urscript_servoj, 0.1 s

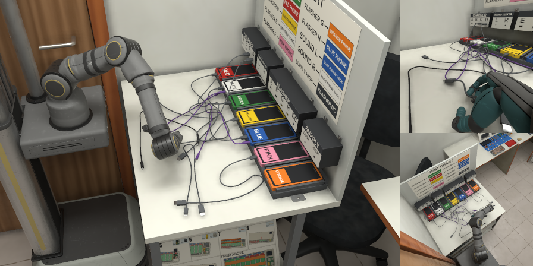R joints 20 56 -42 91 -112 -99 81, 361 -182 820, -37 56 -74, 87 50 -5, 15, tips 14 20 90, 14 59 91, 5 36 62. Torso joints 487. Base. Camera 253 -1234 1760, 16 74 -65, 97 -22 -1
servoj([0.3427, 0.9848, -0.7398, 1.5822, -1.9621, -1.7224, 1.4075])
rq_move(207)
set_thumb([0.014, 0.020, 0.090])
set_index([0.014, 0.059, 0.091])
set_middle([0.005, 0.036, 0.062])
set_torso([0.487])
set_base([0.000, 0.000, 0.0000])

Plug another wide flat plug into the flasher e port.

servoj([0.3408, 0.9792, -0.7420, 1.5854, -1.9647, -1.7248, 1.4080])
rq_move(206)
set_thumb([0.014, 0.019, 0.090])
set_index([0.013, 0.059, 0.091])
set_middle([0.005, 0.037, 0.062])
